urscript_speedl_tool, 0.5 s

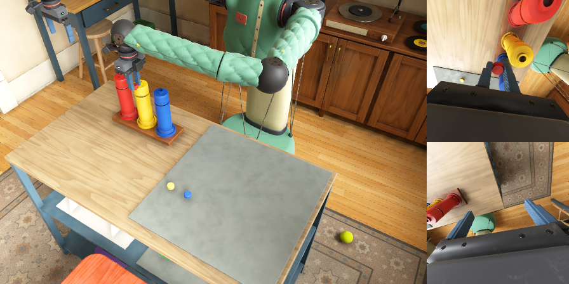R -623 754 1377, 0 100 0, -80 0 60, 110. L -300 819 1122, 0 100 0, 53 0 85, 25. Base. Camera 1080, -1 71 71, 100 1 0

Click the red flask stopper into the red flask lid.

speedl(in_tool([-0.001, 0.001, 0.000, 0.00, 0.00, 0.00]), a=5) # right
rq_move(0) # right
speedl(in_tool([0.183, 0.076, -0.046, 0.00, 0.00, 0.00]), a=5) # left
rq_move(220) # left
set_base([0.000, 0.000, 0.000])
